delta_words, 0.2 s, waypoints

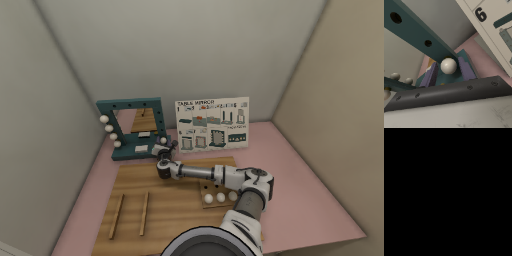R -162 584 543, -21 22 95, 86 50 7, 50. Base. Head 15 42. Camera 671, 0 67 74, 100 0 0

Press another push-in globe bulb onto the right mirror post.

R right 0 tipaway 0 B500500499
